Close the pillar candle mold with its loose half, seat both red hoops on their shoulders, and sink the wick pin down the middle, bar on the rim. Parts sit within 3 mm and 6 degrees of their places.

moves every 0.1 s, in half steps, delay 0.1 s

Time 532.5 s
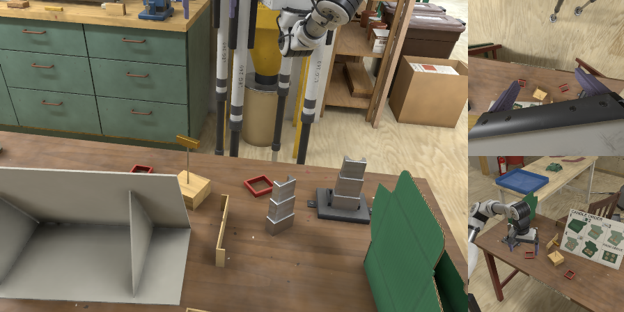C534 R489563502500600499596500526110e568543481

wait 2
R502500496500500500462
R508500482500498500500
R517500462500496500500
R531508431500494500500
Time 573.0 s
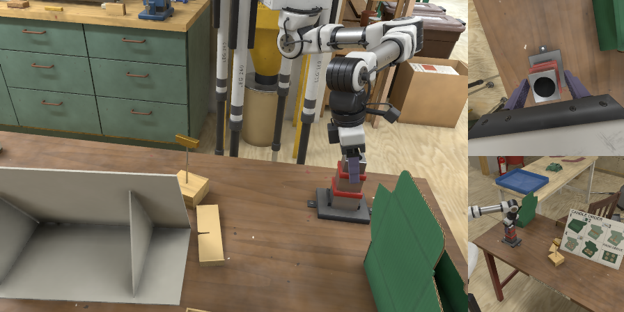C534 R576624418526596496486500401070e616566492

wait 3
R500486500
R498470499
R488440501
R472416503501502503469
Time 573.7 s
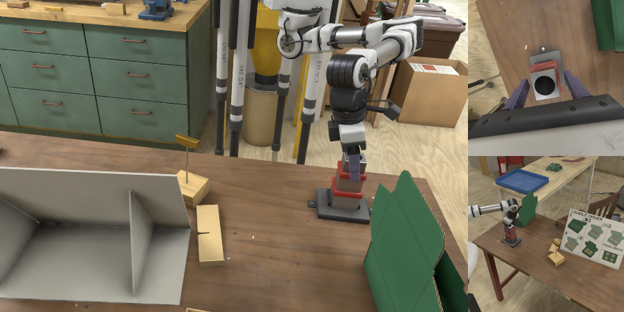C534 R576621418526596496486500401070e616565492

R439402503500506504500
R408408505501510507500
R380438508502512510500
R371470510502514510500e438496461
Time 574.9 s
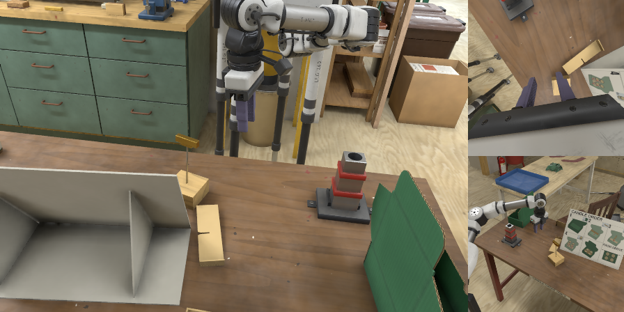C534 R511599423509600497465501406039e578558476

R376508508502512510500
R391512508503512508500
R422514507501508507500
R456514505500504504500
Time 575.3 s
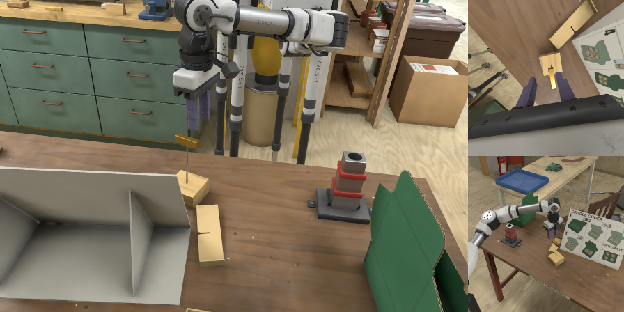C534 R486601425502600500457501410039e559560472

R485510500
R494506499
hold
hold
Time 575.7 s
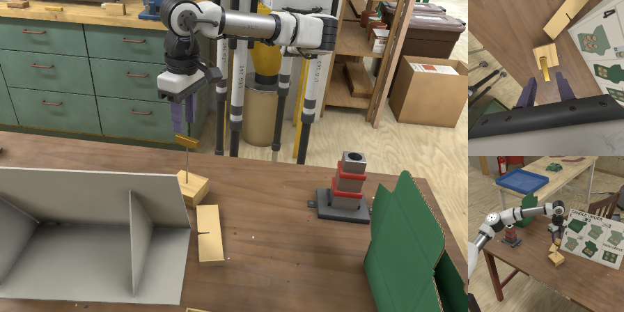C534 R480603425500600500455500411039e555562472

hold
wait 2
R505506498
R510516498502502501500
R511534496
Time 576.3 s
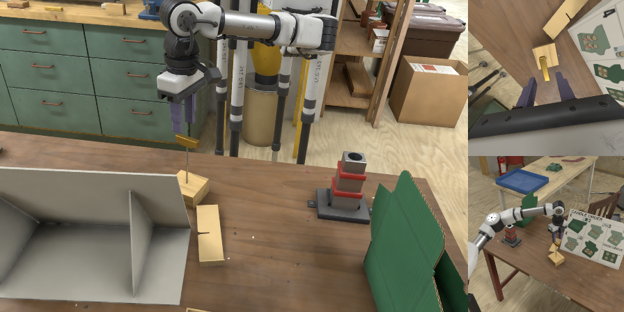C534 R480603425500600500455500411039e556562472

R508544497501500503461e517528490
R505540498
R503526499500500500500
R500512500
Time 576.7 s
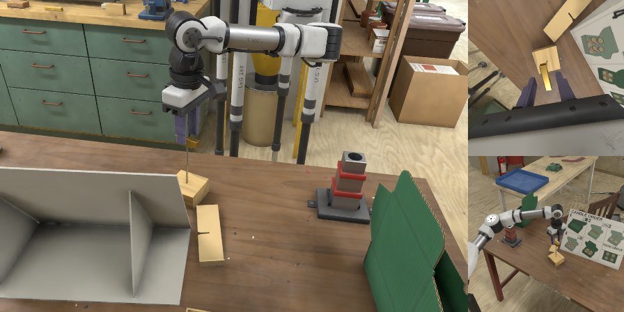C534 R482611425499600501455500411036e559566471

hold
hold
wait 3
R500494500
R500482500
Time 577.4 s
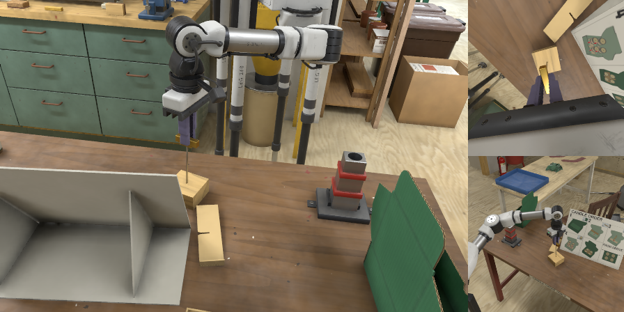C534 R482612425500600500455500411012e559567470

R500454500
R500430500
R502412501
R508408501
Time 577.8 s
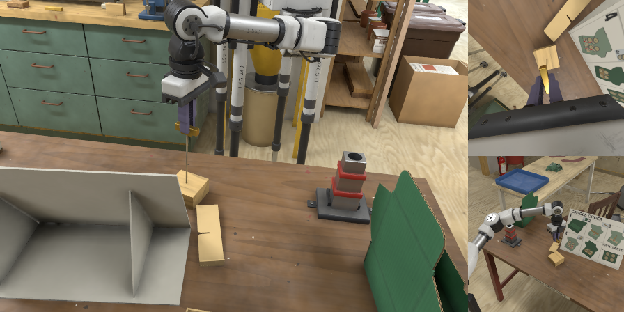C534 R482602425500600501455500411012e557563471

R529406500500498500500
R549408498500496500500
R577408495498492499500
R597412493498490499500
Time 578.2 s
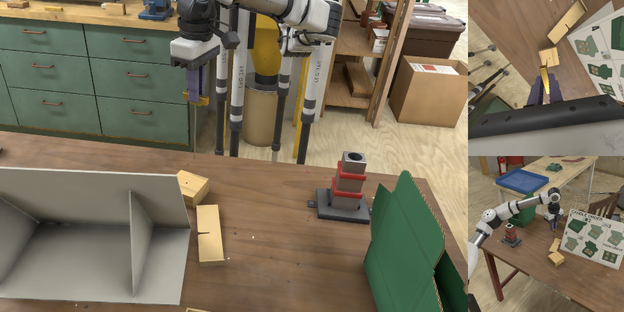C534 R489583424500600500456500410012e557555475

R608422494501488498500
R613440493501488498500
R613466493501488498500
R613486492499488497500
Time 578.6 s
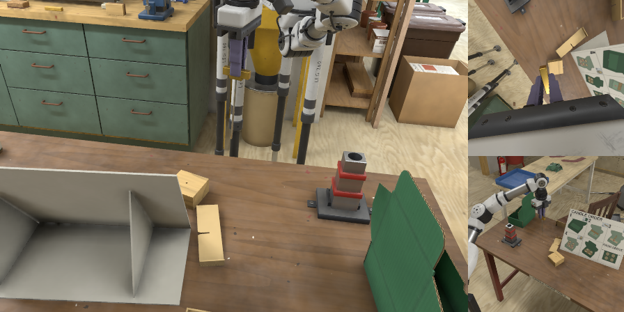C534 R511569423500600500464500407012e569547479

R613498492501490498500
R613498493500490500500e577506519
R613500493500488500500e574508520
R613500493501488498500
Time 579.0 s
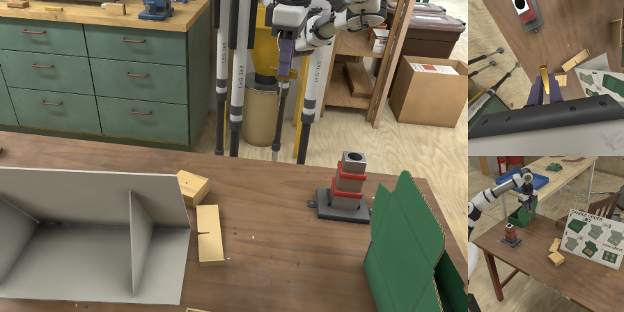C534 R534568421501600500471500404012e585546483

R613500493501488498500
R611500493499488497500
R611502493499488497500
R606506493501490498500
